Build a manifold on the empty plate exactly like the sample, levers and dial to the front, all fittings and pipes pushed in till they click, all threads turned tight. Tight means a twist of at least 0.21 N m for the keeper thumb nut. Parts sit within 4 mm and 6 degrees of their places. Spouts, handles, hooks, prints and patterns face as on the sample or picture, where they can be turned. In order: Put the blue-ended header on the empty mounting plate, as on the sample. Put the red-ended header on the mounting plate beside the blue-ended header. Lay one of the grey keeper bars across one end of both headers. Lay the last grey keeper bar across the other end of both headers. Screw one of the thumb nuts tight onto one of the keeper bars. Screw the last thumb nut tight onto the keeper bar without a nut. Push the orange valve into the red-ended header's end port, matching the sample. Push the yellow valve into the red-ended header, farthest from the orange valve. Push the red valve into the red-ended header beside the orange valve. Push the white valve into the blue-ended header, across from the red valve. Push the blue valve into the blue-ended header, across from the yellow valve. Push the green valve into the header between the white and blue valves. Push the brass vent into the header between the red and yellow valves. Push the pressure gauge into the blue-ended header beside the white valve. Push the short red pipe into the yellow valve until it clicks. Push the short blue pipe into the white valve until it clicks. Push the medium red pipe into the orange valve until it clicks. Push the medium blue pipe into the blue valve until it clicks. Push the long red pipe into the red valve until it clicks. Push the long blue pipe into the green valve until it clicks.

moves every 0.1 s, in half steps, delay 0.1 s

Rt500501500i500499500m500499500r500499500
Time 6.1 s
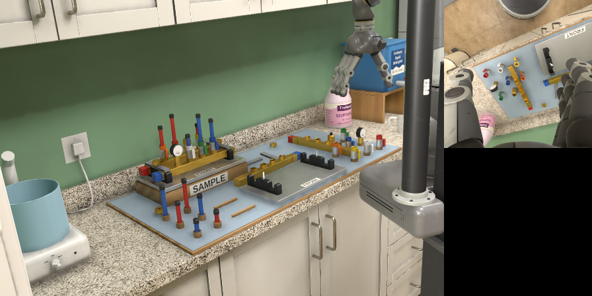C518 R611580630500600500404500472152t500408676i530590678m500590678r470590678e628493534

R500506500t500509500i500491500m500491500r500491500
R497516499t500512500i500488500m500488500r500488500
R487532500500504500500t500511499i500489499m500489499r500489499
R472546503502512499500t500508499i500490499m500490499r500490499
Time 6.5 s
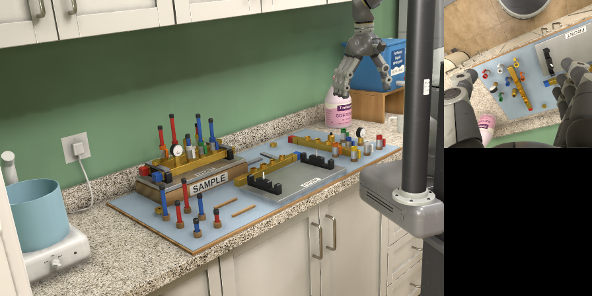C518 R610583630500600500404500473139t500417677i530580679m500580679r470580679e628493535

R449548506501520497500t500507500i500489500m500489500r500489500
R427542506501528497500t500506500i500488500m500488500r500488500
R411534507501534497500t500507500i500488500m500488500r500488500
R409532506501534497500t500507500i500488500m500488500r500488500
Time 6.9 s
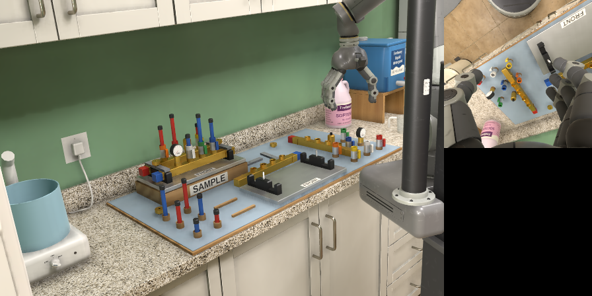C518 R598592631502600500400502490117t500425676i530566678m500566678r470566678e627493541

R409532506501534497500t500508499i500488500m500488500r500488500
R407532507501536497500t500509499i500488500m500488500r500488500
R408530509501536497500t500510499i500488500m500488500r500488500
R410530508500534500500t500510500i500488500m500488500r500488500
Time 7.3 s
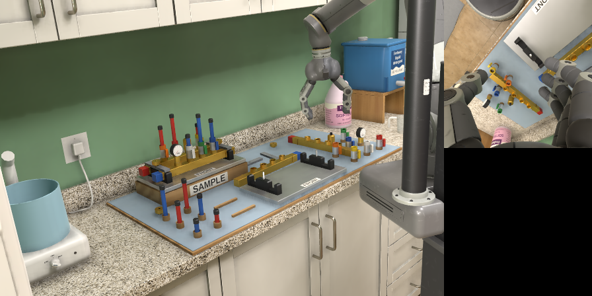C518 R577599632505600499402505517093t500435676i530551678m500551678r470551678e623496552

R410532508500534500500t500511500i500488500m500488500r500488500
R410532508499536498500t500511500i500488500m500488500r500488500
R410532508499536498500t500511500i500488500m500488500r500488500
R409532506499534498500t500512500i500488500m500488500r500488500
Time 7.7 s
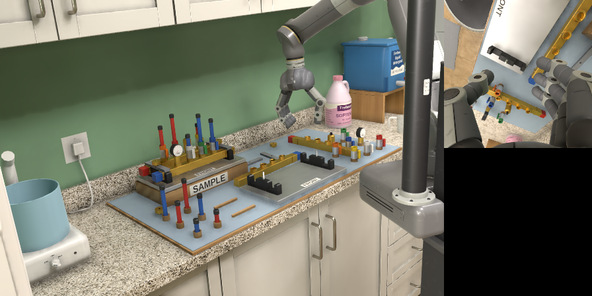C518 R557606634507600496410508543067t500446676i530537678m500537678r470537678e614501566

R413534506499534498500t500512500i500495500m500495500r500495500
R416540507500532500500t500512500i500496500m500496500r500496500
R428552508500528500500t500512500
R442564505500524500500t500512500
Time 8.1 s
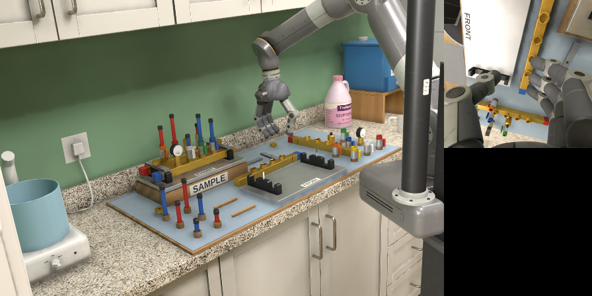C518 R540613636508599494422510562048t500458676i530529678m500529678r470529678e602509577

R460570505500516500500t500504499i500497499m500497499r500497499
R477568503501508502500t500512496i500492498m500492498r500492498
R489556501501504502500t500503500i500499500m500499500r500499500
R497538499t500511498i500496499m500496499r500496499
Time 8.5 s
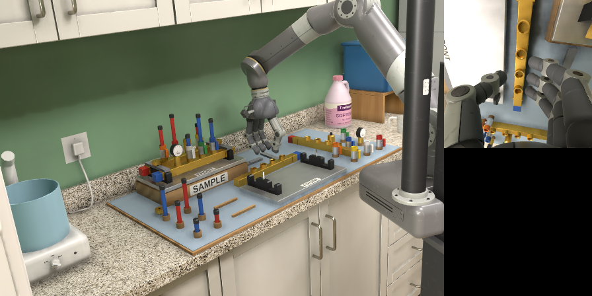C518 R530630636508599492431511572030t500470674i530524677m500524677r470524677e593517584

R500520500t500499502i500504501m500504501r500504501
hold
hold
hold
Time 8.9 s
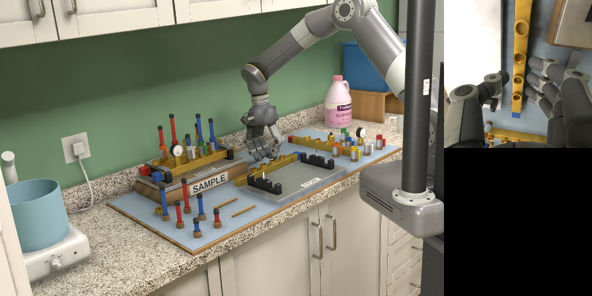C518 R530634636508599492432511572030t500473675i530526678m500526678r470526678e592519586

R500500500
R503510501
R503522501
R503536501500502500500
R500546500
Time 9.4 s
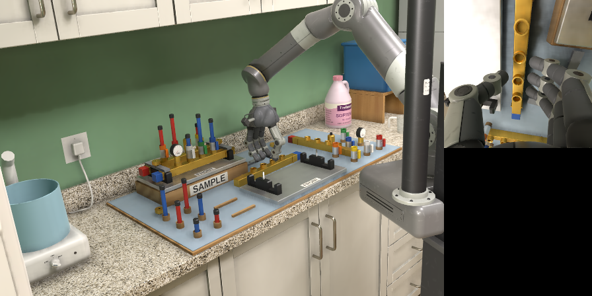C518 R530636637507599492432511572033t500471676i530527678m500527678r470527678e592520586

R502542499
R500528500
R500512500
hold
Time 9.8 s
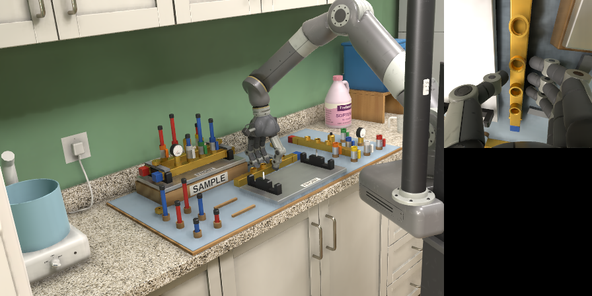C518 R530644637507599492432511573033t500471676i530527678m500527678r470527678e590523589

hold
hold
Rt500508500i500492500m500492500r500492500
Rt500511500i500489500m500489500r500489500
Rt500503499i500499500m500499500r500499500
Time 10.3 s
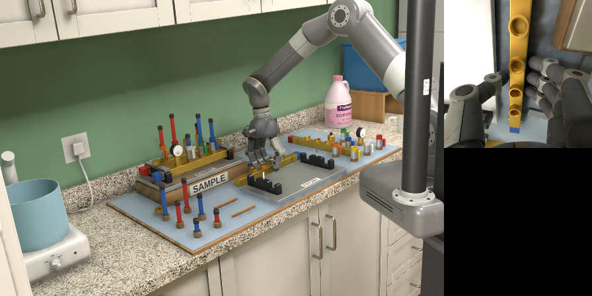C518 R530645637507599492432511573027t500474676i530524678m500524678r470524678e590523589

Rt500512495i500496498m500496498r500496498
Rt500524488i500490495m500490495r500490495
Rt500531485i500485494m500485494r500485494
R499492503t500529486
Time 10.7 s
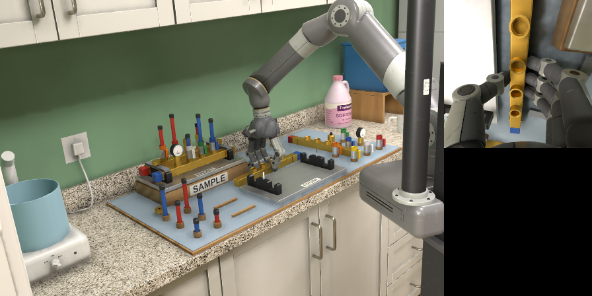C518 R530645636507599492432511573021t500477675i530521677m500522677r470522677e590523589

R499480503t500529487i500485495m500484495r500484495
R500456500500498500500r500484494
R503426496501494502500i500484494m500483494r500483494
R504408491501480502500i500483494
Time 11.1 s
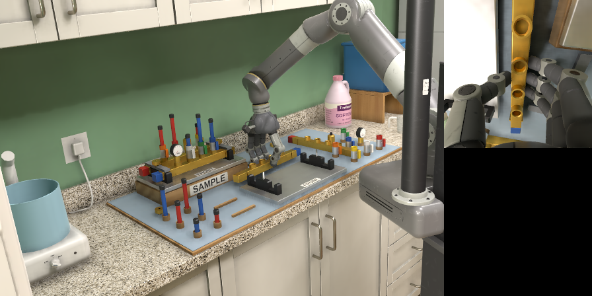C518 R530641637507599492432511572020t500479674i530522678m500522678r470522678e591521588

R512410483500460500500
R515432477500444500500
R516458474501434502500
R519478475501430502500
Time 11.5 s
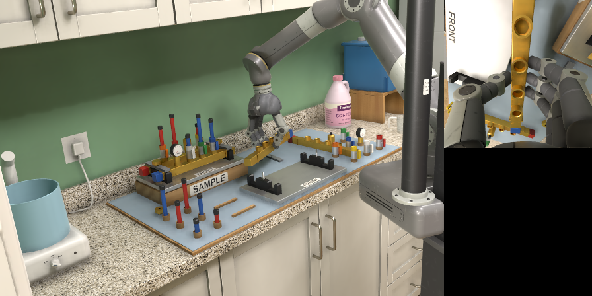C518 R533623633508600496411509545020t500479674i530522678m500522678r470522678e597513581

R518490473500432500500
R518494473500432500500
R516494474498432501500
R518494473498432501500
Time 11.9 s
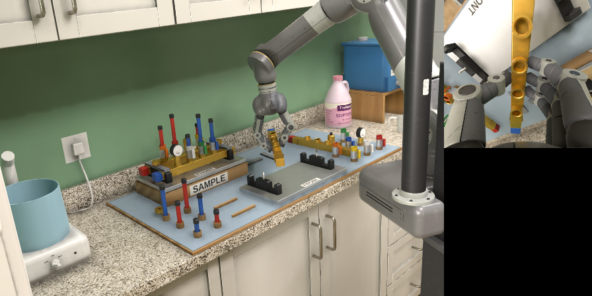C518 R537622627508600501401508494020t500479674i530522678m500522678r470522678e602508576

R518494473500430500500
R518496473501430502500
R518494473498432501500
R520494472498432501500
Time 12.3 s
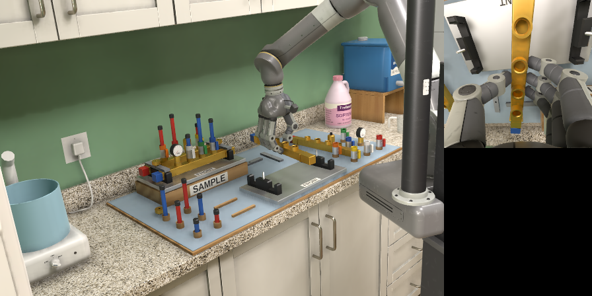C518 R540622621506600504417507444020t500479674i530522678m500522678r470522678e608505572

R518494473498432501500
R519494475498432501500
R519494475498432501500
R519494475498432501500
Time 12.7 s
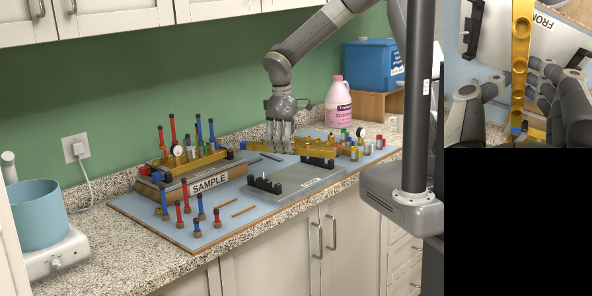C518 R544622616503600505451506413020t500479674i530522678m500522678r470522678e613502568

R518494473497432499500t500526488m500482493r500482493
R518494473497430499500e525492487
R519496475497430499500
R520496477497432499500
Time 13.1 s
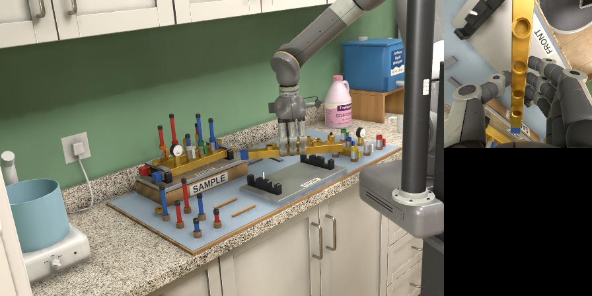C518 R548621610500600505508505400020t500479674i530522678m500522678r470522678e619499564

R518494473497432499500
R516506474498436501500
R514526479500444500500
R511536486499462498500
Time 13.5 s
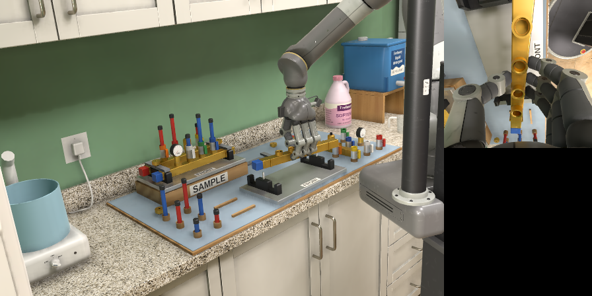C518 R552623604498600503555504416020t500479674i530522678m500522678r470522678e622498560

R504532494499482498500
R502518499
R502504499
hold
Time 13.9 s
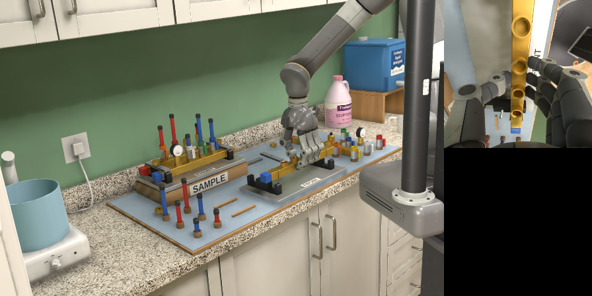C518 R552630603499600503565503424020t500479674i530522678m500522678r470522678e622499565

hold
hold
R500506500497498499500
R499518503496498497500
R499530503
